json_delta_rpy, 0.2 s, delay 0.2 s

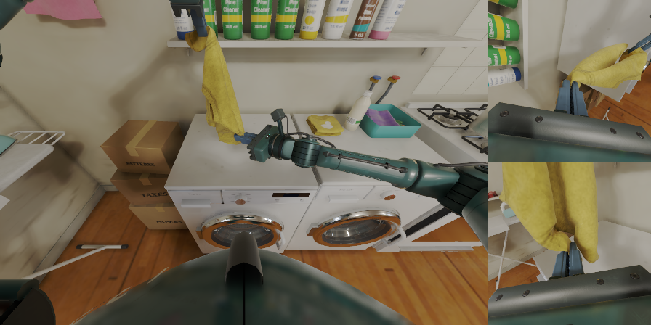R 529 15 1056, 58 79 -19, 81 -58 10, 2. L 565 91 1317, 64 1 -77, -77 1 -64, 3. Base. Head 0 45. Camera 111 0 1358, 71 0 -71, 0 -100 0

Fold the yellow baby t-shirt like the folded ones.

{"right": {"position": {"x": 0.6, "y": -16.0, "z": 13.6}, "rotation": {"roll": -5.4, "pitch": -0.7, "yaw": -0.3}, "grip": 0.00}, "left": {"position": {"x": -0.9, "y": 4.6, "z": -0.2}, "rotation": {"roll": -0.2, "pitch": -0.2, "yaw": 0.0}, "grip": 0.00}}
